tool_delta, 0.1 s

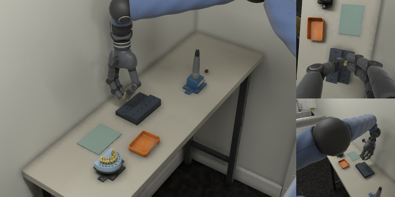R -88 1024 1342, 2 98 -17, -86 11 50, 7, tips 0 -16 176, 15 12 177, -15 16 178. Base. Camera 1126, 0 62 79, 100 0 0

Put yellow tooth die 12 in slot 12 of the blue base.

R513494490504496469493t500503499i500501500m500496499 B500500500
